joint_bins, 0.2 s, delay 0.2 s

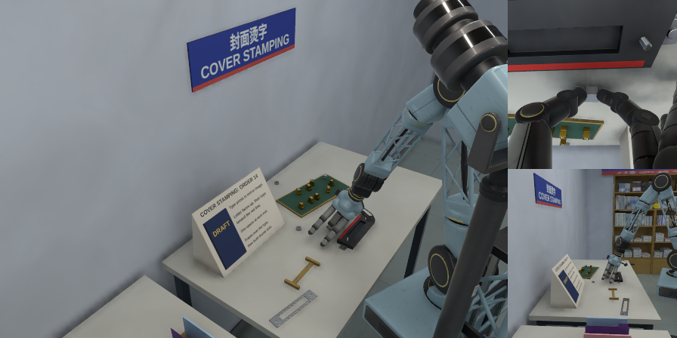R joints 21 14 22 142 39 4 -147, 550 31 25, 37 13 -92, -30 95 2, 13, tips 0 -20 175, 30 118 163, 0 16 177, -30 117 163. Torso joints 404. Base. Camera -398 897 1067, 74 -41 -53, -49 -87 -2

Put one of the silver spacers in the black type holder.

97 121 97 124 105 141 157 0 128 128 128 128 125 130 128 128 128 128 124 130 128 128 128 128
